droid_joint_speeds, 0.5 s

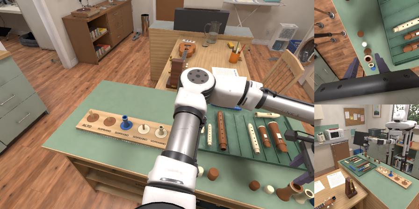R joints 8 100 90 106 -100 -87 -5, 477 -426 161, 0 0 -100, 95 -32 0, 48. Torso joints 674. Base. Camera 252 4 650, 72 3 -69, 5 -100 0

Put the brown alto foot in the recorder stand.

[0.19, -0.10, 0.10, -0.14, 0.11, 0.05, 0.08, 0.57, 0.000, 0.000, 0.000, 0.000]
